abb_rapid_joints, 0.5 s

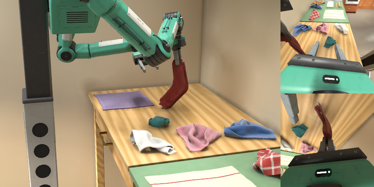R joints 44 -7 -58 77 24 -108 -68, 562 111 391, 14 -11 -98, 79 61 4, 6. L joints -7 23 -9 110 83 -75 -84, 424 127 365, 8 -90 -42, -98 -1 -17, 55. Torso joints 886. Base. Camera -136 -1748 846, 25 92 -30, 97 -26 0
T_ROB_R: MoveAbsJ [44.2,-7.4,-58.2,77.2,23.9,-107.7,-68.0], vmax, fine, tool0;
T_ROB_R: g_MoveTo 5.8;
T_ROB_L: MoveAbsJ [-6.8,23.1,-8.5,110.2,82.9,-75.2,-84.0], vmax, fine, tool0;
T_ROB_L: g_MoveTo 55.3;
Set_torso [885.5];
Set_base [0.0,0.0,0.0];

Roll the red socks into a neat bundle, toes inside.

T_ROB_R: MoveAbsJ [50.4,-7.5,-60.1,79.3,26.6,-112.3,-72.5], vmax, fine, tool0;
T_ROB_R: g_MoveTo 4.8;
T_ROB_L: MoveAbsJ [-7.4,23.7,-8.7,113.0,78.9,-70.4,-100.1], vmax, fine, tool0;
Set_base [0.1,0.0,0.0];
